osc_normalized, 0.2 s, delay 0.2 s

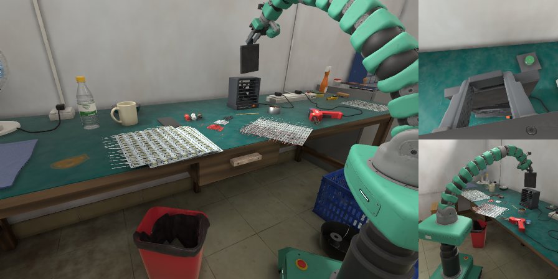R 566 -609 1127, 53 -51 -68, -62 -78 10, 39. Camera 408 609 1067, 28 -87 -40, -95 -31 2

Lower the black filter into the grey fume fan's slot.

[-0.012, -0.011, -0.019, 0.026, -0.029, -0.045, 0.47]
